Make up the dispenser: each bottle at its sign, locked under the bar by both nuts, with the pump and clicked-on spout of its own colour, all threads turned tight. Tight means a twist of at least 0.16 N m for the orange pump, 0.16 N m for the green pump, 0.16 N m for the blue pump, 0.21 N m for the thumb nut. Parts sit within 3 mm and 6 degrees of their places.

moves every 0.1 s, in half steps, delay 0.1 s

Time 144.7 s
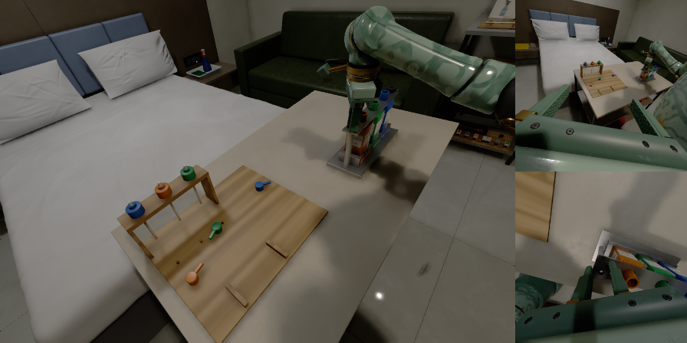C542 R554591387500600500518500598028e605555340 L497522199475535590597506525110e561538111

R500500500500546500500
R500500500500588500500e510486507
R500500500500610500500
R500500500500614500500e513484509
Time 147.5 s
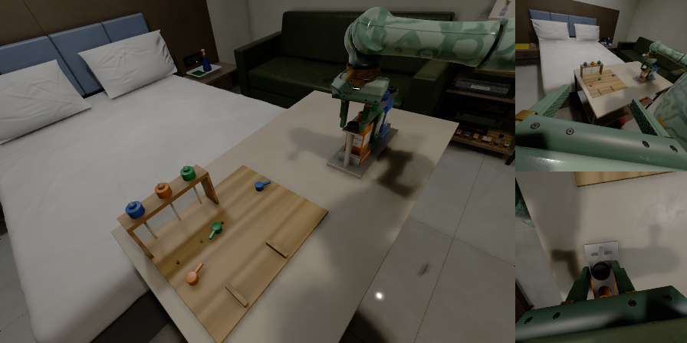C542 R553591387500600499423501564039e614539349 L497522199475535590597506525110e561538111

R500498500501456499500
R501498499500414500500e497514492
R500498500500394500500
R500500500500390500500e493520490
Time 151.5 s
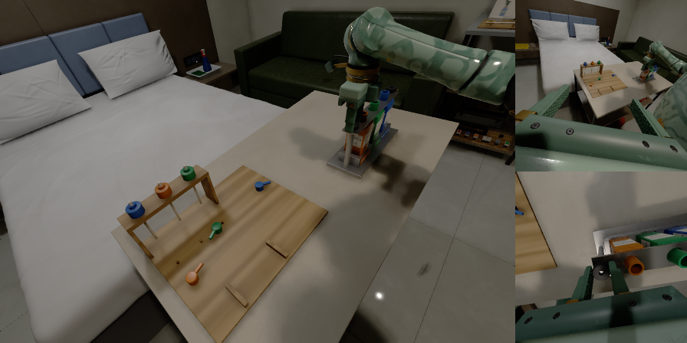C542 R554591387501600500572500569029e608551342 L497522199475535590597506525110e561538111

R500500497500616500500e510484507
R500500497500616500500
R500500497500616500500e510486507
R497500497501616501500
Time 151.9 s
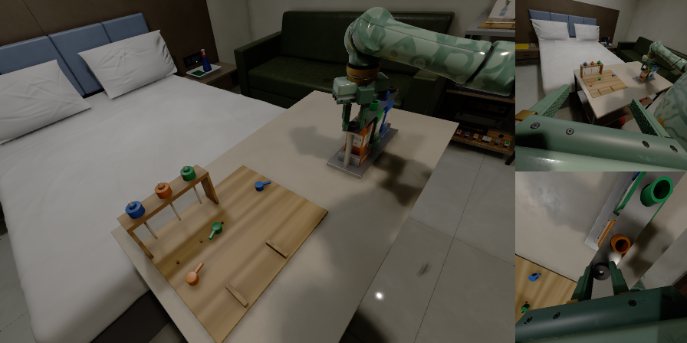C542 R554591388501600500598499481029e611547345 L497522199475535590597506525110e561538111

R497500497501614501500
R497500497500614500500e509484508
R497500497500616500500
R497500497501616501500e507486507
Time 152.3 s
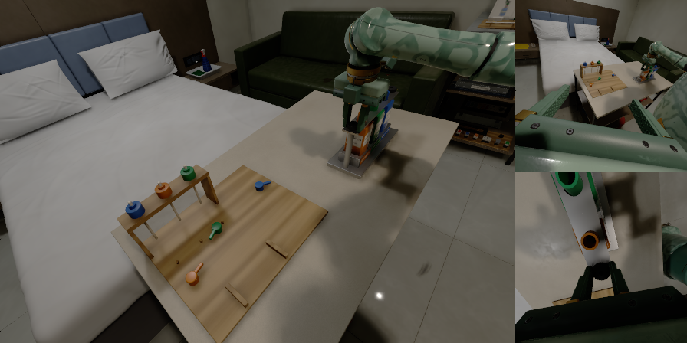C542 R554591387501600500561499421029e612544346 L497522199475535590597506525110e561538111

R496500499501616501500
R496500499501616501500e505486507
R496500499501616501500
R494500500501616501500e506486505
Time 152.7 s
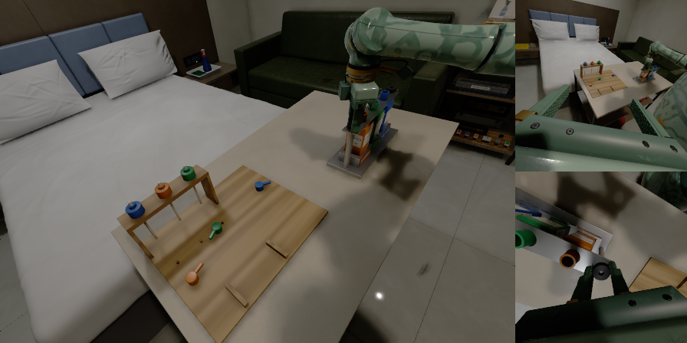C542 R554591387501600499472500404029e614539348 L497522199475535590597506525110e561538111

R494500500501616501500
R494500500501616501500e498508496
R496500502503614500500e495514493
R496500502503614500500
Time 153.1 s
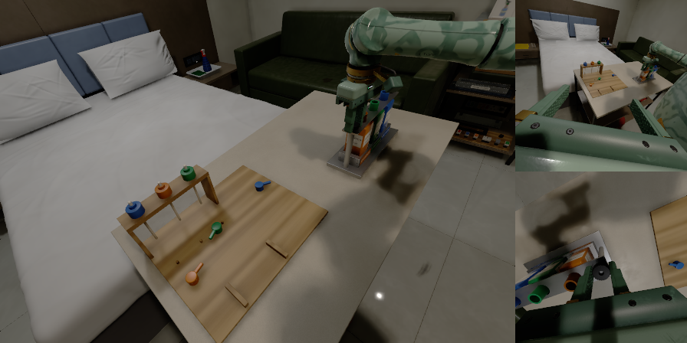C542 R554591387501600499410500457029e614539348 L497522199475535590597506525110e561538111

R496500502503616500500e500496503
R497500503503616500500e496510496
R497500503503612500500
R499500501503592500500e497498503
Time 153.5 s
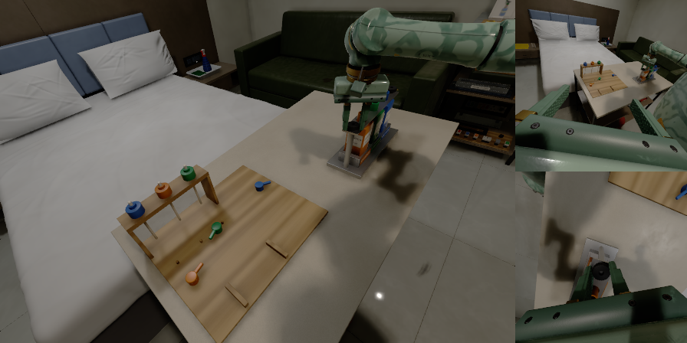C542 R554591387501600499404501528029e614539348 L497522199475535590597506525110e561538111

R499500501500566500510
R499500501500536500500
hold
hold
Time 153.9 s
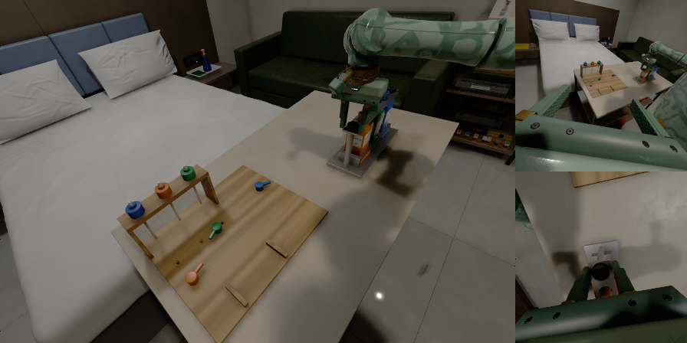C542 R553591387501600500423501564039e615538349 L497522199475535590597506525110e561538111

R500498500501492501500
R500500500500456500500
R500500500500416500500e495514493
R500500500500394500500
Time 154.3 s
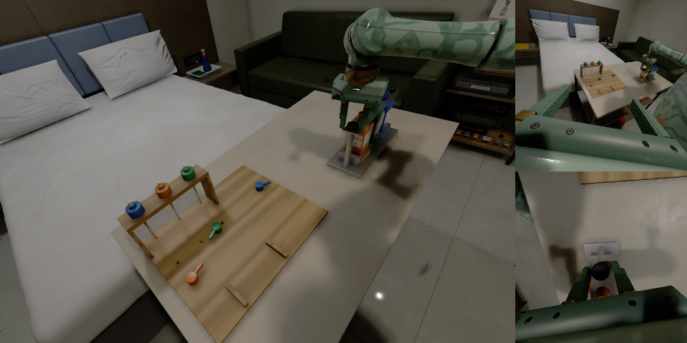C542 R554591387501600500412501547039e615538349 L497522199475535590597506525110e561538111

R500498500500390500500e493520490
R503498500500390500500
R500500500500392500500e491518492
R500500500499392499500
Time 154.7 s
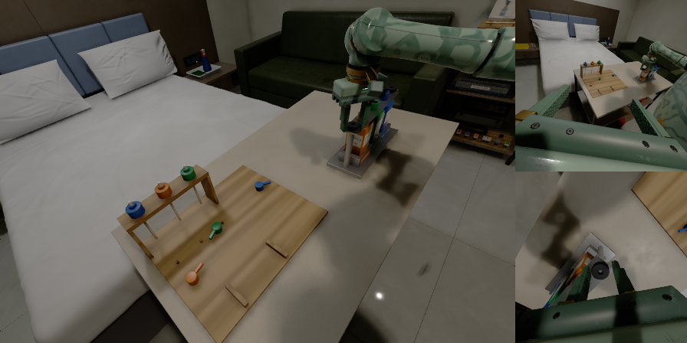C542 R554591387500600500405500470039e613542347 L497522199475535590597506525110e561538111

R500500500500390497500e490516493
R501500501501390499500
R500500500500392500500e493518490
R500498500500392500500
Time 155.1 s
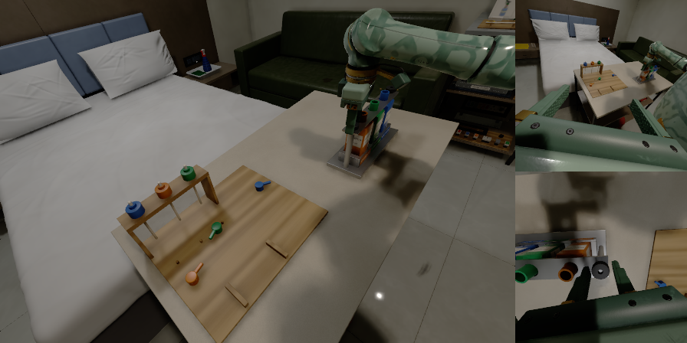C542 R554591387501600500463500407039e611546345 L497522199475535590597506525110e561538111

R500498500500390500500e490518491
R500500500500390500500
R501500499500392500500e488518489
R503500500501392499500
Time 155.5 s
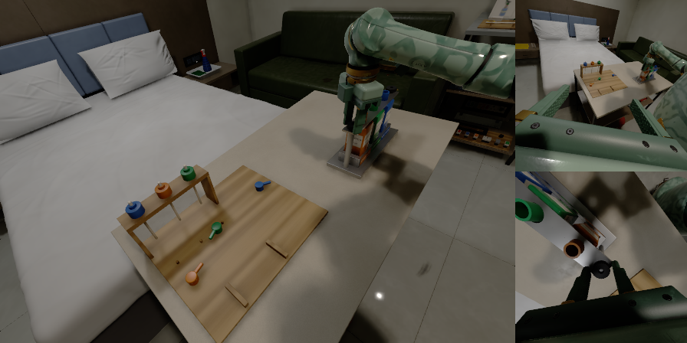C542 R554591387500600500540500409039e609550343 L497522199475535590597506525110e561538111

R500500500501390499500e487518491
R500500500499390499500
R500500500499392499500e486518492
R501498501500392500500
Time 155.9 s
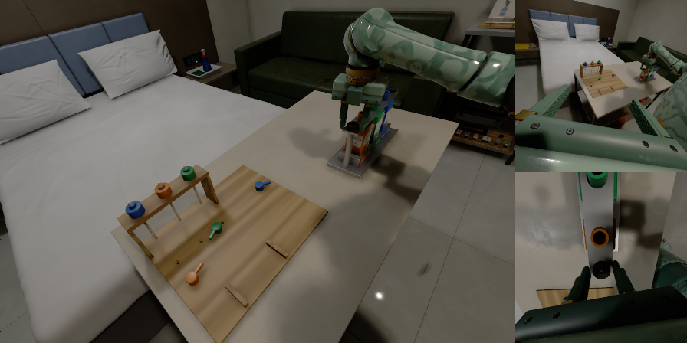C542 R554591387501600499590499456039e607552342 L497522199475535590597506525110e561538111

R500500500500390500500e500502497
R500500500500390500500
R500500500500390500500
R500500500500392500500e503498500
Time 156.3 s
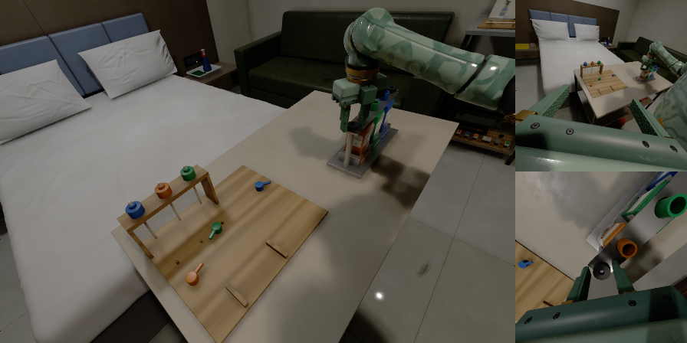C542 R554591387501600500591500542039e606554341 L497522199475535590597506525110e561538111

R500498500500398500500
R501498501500434500500
hold
hold
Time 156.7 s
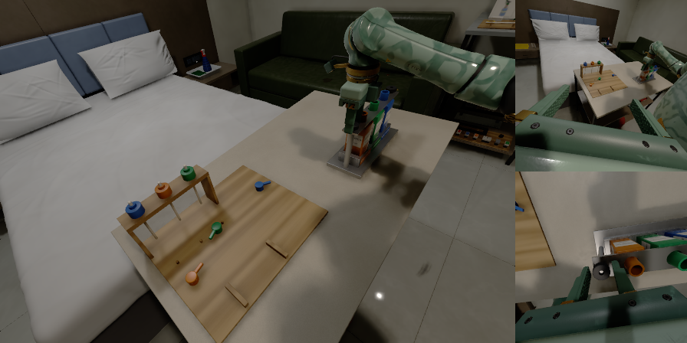C542 R554591387500600500561500580039e606553341 L497522199475535590597506525110e561538111

R501500499
R501500499500500500461
hold
hold
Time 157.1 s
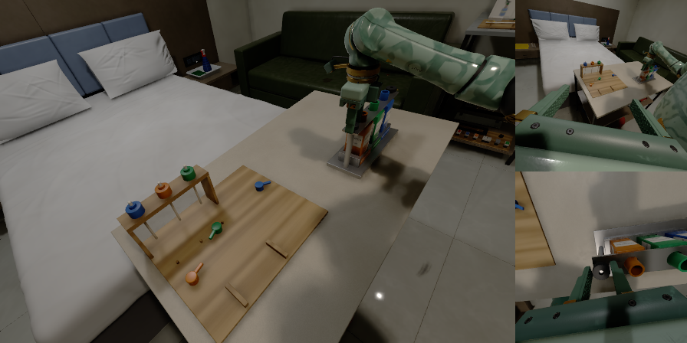C542 R554591387501600500560500580029e606553341 L497522199475535590597506525110e561538111

hold
R500500500500508500500
R500500500500546500500
R500500500500588500500e509490508
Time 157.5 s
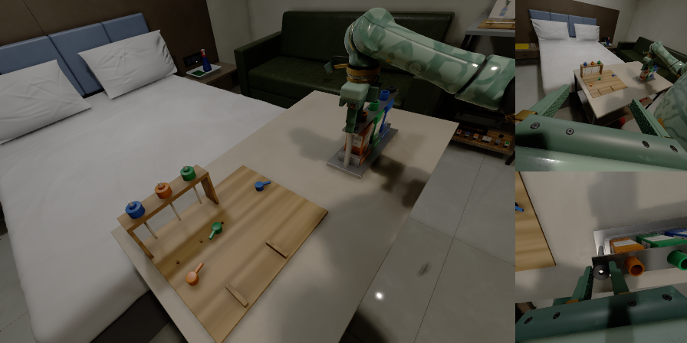C542 R554591387501600500570500571029e607553341 L497522199475535590597506525110e561538111

R500500500500610500500
R499500499500614500500e512486508
R499500499500614500500
R499500499500614500500e509484508
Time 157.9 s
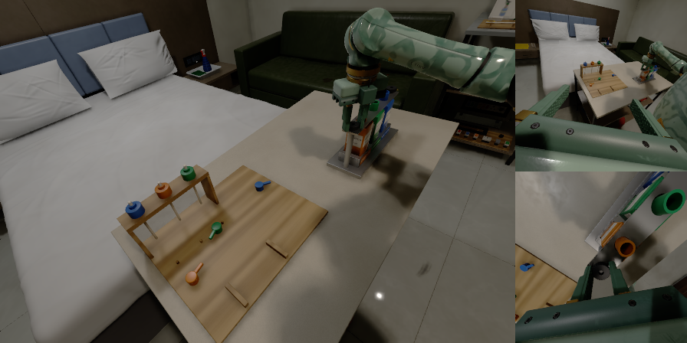C542 R554591387501600500600499498029e609549343 L497522199475535590597506525110e561538111

R499500499501614501500
R499500499501616501500e509484508
R499500499500616500500
R499500499500614500500e507486507
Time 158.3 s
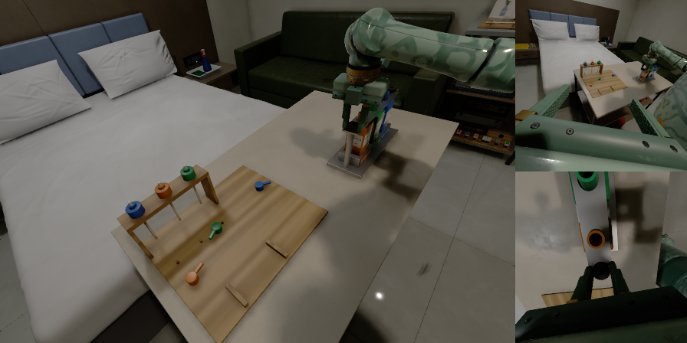C542 R554591387501600500573499432029e611546345 L497522199475535590597506525110e561538111

R497500500501614501500
R497500500501614501500e506488505
R497500500501614501500
R497500500501616501500e506488505
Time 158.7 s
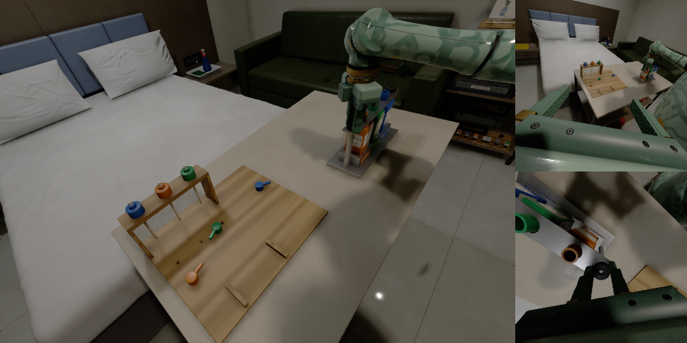C542 R554591387501600499489500401029e613542347 L497522199475535590597506525110e561538111

R497500500501616501500
R497500500501614501500e505486507
R497500500503614500500
R497500500503614500500e503488506
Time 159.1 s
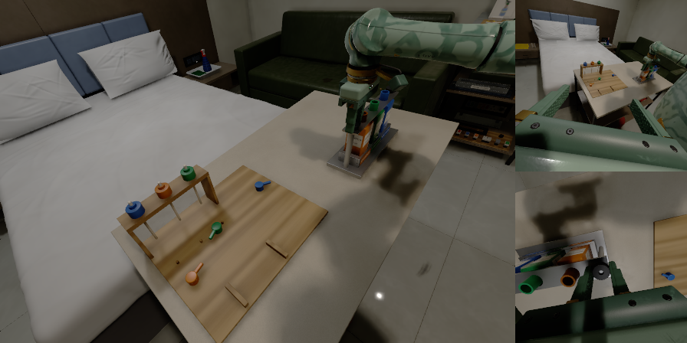C542 R554591387501600499426500433029e614539348 L497522199475535590597506525110e561538111

R497500500500614500500e497508497
R497500500500612500500e496512496
R497500500500598500500
R497500500500580500500e500494503
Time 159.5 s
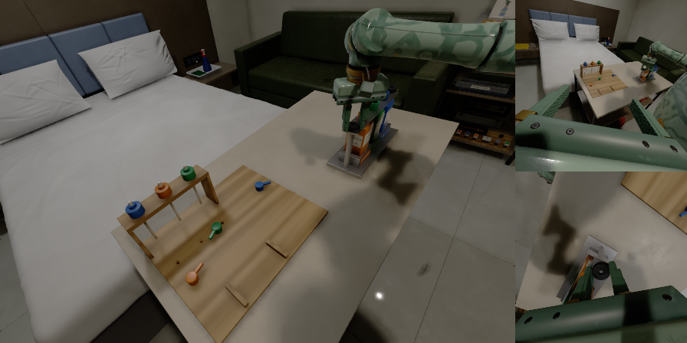C542 R554592387501600499400501508029e614539348 L497522199475535590597506525110e561538111

R497500500501562499500
R497500500501548499500
R497500500500528500500
hold
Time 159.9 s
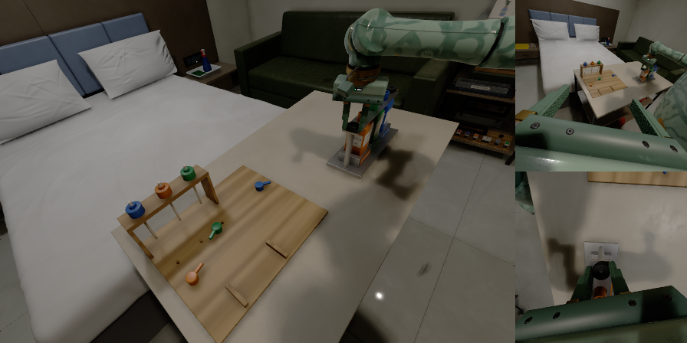C542 R554592387501600500413501548029e615537349 L497522199475535590597506525110e561538111

hold
R497500500500516500500
R497500500500532500500
R497500500500526500500
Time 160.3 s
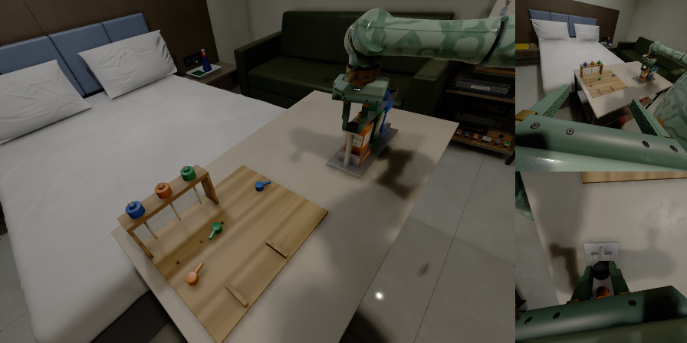C542 R554592387501600500417501555029e615537349 L497522199475535590597506525110e561538111

hold
hold
R497500500500510500500
R497500500500516500500e500506497
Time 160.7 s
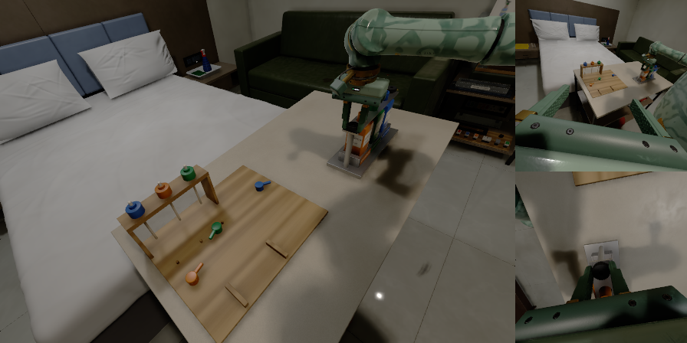C542 R554592387501600500422501562029e615536350 L497522199475535590597506525110e561538111

R497500500500512500500
hold
hold
R500500500500500500500
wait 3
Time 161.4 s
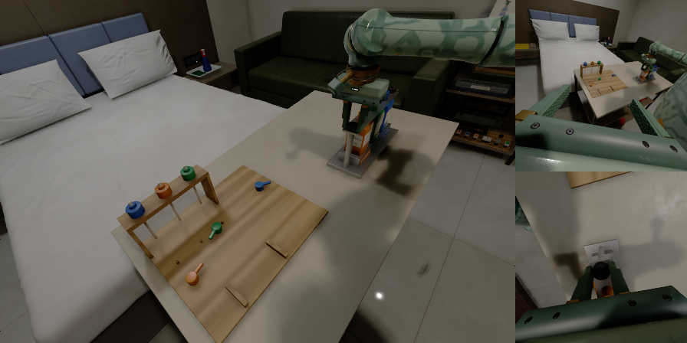C542 R554592387501600500426501567029e615537350 L497522199475535590597506525110e561538111

R500500500500500500513
hold
hold
hold
R500498500500496500500
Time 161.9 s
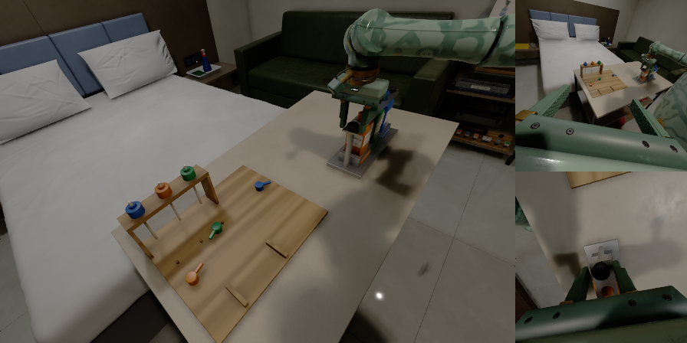C542 R554592387501600500426501567042e615537350 L497522199475535590597506525110e561538111

R500498500500466500500
R500498500500424500500
R500496500500398500500e495516493
R500496500500392500500
